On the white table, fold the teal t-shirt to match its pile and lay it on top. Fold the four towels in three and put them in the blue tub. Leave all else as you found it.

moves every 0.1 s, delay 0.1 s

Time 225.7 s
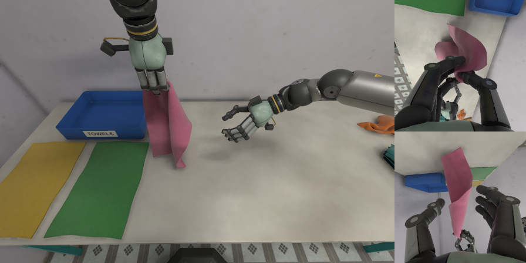C548 R530601352418557500500500400061t500460645i523539647m500539647r477539647e633542287 L477562354500597526500474597000t500503642i523501642m500485648r477500643e418486289 E500548

hold
hold
hold
hold
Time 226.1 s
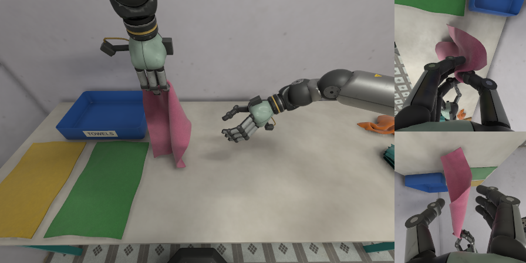C548 R530601352418557500500500400061t500460645i523539647m500539647r477539647e633542287 L477562354500597526500474597000t500503642i523501642m500485648r477500643e418486289 E500548

hold
hold
hold
hold
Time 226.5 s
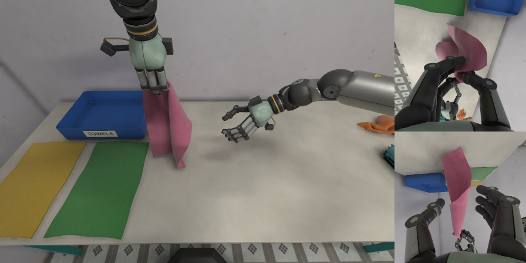C548 R530601352418557500500500400061t500460645i523539647m500539647r477539647e633542287 L477562354500597526500474597000t500503642i523501642m500485648r477500643e418486289 E500548

hold
hold
hold
hold
